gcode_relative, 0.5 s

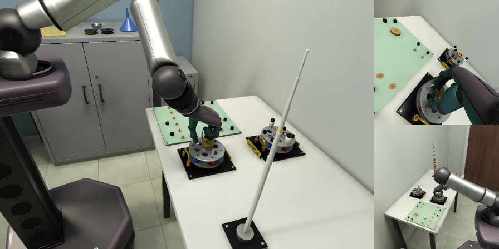R 467 -319 63, 0 0 -100, 100 -5 0, 26, tips 15 26 125, 24 67 125, 6 67 125, -10 40 66, -21 39 60. Base. Camera 151 -760 486, 42 71 -57, 87 -48 4

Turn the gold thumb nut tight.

G91 G1 X24.3 Y-34.3 Z-0.9 A0.0 B0.0 C0.0 S24.9
M100 (thumb) -1.4 -0.6 0.3
M100 (base) 0.3 0.2 0.0
